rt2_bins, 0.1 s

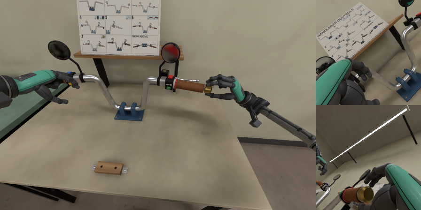R 553 -185 259, 30 94 -18, -14 23 96, 44, tips 15 16 124, 24 74 125, 6 75 125, -10 40 58, -22 41 52. L 475 351 277, 44 -16 -88, -83 30 -47, 51, tips 15 -14 125, 24 -79 126, 6 -80 125, -10 -40 66, -21 -40 60. Base. Head 3 34. Camera 142 4 525, 75 4 -66, 5 -100 -1

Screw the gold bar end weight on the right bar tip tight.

0 128 128 128 116 88 130 134 128 129 128 128 128 128 128 128 128 128 128 128 128 128 129 128 128 128 128 128 128 121 128 128 128 128 128 128 128 128 128 128 128 128 128 128 128 128 128 128 128 128
